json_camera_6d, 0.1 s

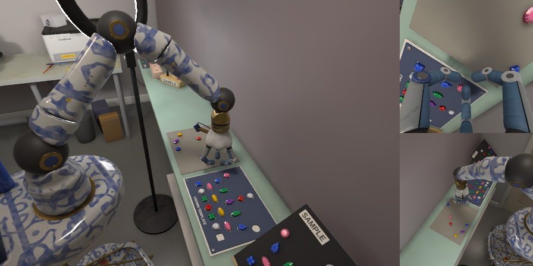R 63 105 845, -2 80 59, 90 -25 36, 23, tips 0 -20 132, 17 9 132, -17 9 132. Base. Camera 1467, 1 -80 -60
{"arm": {"position": [0.063, 0.105, 0.845], "rotation": [-0.433, -0.541, 0.721, 0.901, -0.246, 0.356], "gripper": 0.023, "thumb": [0.000, -0.020, 0.132], "index": [0.017, 0.009, 0.132], "middle": [-0.017, 0.009, 0.132]}, "base": [0.000, 0.000, 0.000]}

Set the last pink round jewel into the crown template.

{"arm": {"position": [0.051, 0.073, 0.889], "rotation": [-0.471, -0.536, 0.700, 0.882, -0.272, 0.386], "gripper": 0.023, "thumb": [0.000, -0.019, 0.132], "index": [0.017, 0.009, 0.132], "middle": [-0.017, 0.010, 0.132]}, "base": [0.000, 0.000, 0.000]}
